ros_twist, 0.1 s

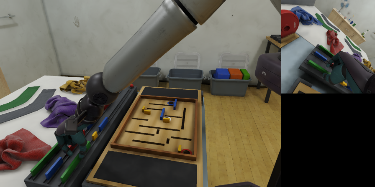R 724 20 90, 0 0 -100, 93 -37 0, 12, tips 15 28 124, 15 66 126, 7 43 74, -9 40 66, -22 39 60. Base. Camera 561 451 481, -7 -89 -45, -99 11 -6

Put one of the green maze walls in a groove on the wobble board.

twist: {linear: {x: 0.004, y: -0.006, z: -0.059}, angular: {x: 0.00, y: 0.00, z: 0.04}}
gripper: {position: 0.004}
thumb: {thumb_x: 0.000, thumb_y: 0.024, thumb_z: 0.000}
index: {index_x: 0.001, index_y: -0.029, index_z: 0.000}
middle: {middle_x: 0.000, middle_y: 0.000, middle_z: 0.000}
ring: {ring_x: 0.000, ring_y: 0.000, ring_z: 0.000}
little: {little_x: 0.000, little_y: 0.000, little_z: 0.000}
cmd_vel: {linear: {x: 0.000, y: 0.000}, angular: {z: 0.00}}
